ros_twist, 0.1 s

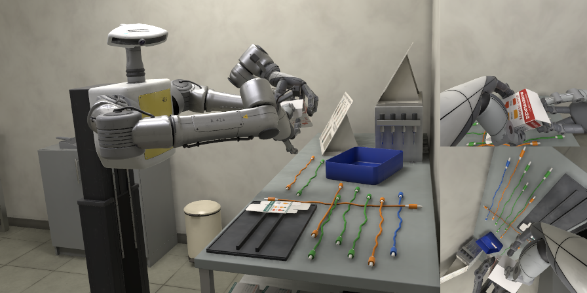R 629 -115 352, 3 99 11, 11 10 -99, 63, tips 15 28 134, 25 64 135, 5 150 123, -11 64 131. L 619 -43 355, 18 -47 -86, -97 -25 -7, 63, tips 12 -10 134, 26 -88 136, 8 -91 135, -11 -46 60. Base. Camera 944 -1412 563, -38 90 -21, 92 37 -7

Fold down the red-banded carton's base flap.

right_twist: {linear: {x: -0.002, y: 0.018, z: -0.007}, angular: {x: -0.23, y: 0.01, z: -0.05}}
right_gripper: {position: 0.063}
right_thumb: {thumb_x: 0.000, thumb_y: 0.000, thumb_z: 0.000}
right_index: {index_x: 0.000, index_y: 0.000, index_z: 0.000}
right_middle: {middle_x: 0.000, middle_y: 0.000, middle_z: 0.000}
right_ring: {ring_x: 0.000, ring_y: 0.000, ring_z: 0.000}
left_twist: {linear: {x: 0.000, y: 0.000, z: 0.000}, angular: {x: 0.00, y: 0.00, z: 0.00}}
left_gripper: {position: 0.048}
left_thumb: {thumb_x: 0.000, thumb_y: 0.000, thumb_z: 0.000}
left_index: {index_x: 0.000, index_y: 0.000, index_z: 0.000}
left_middle: {middle_x: 0.000, middle_y: 0.000, middle_z: 0.000}
left_ring: {ring_x: 0.000, ring_y: 0.000, ring_z: 0.000}
cmd_vel: {linear: {x: 0.000, y: 0.000}, angular: {z: 0.00}}
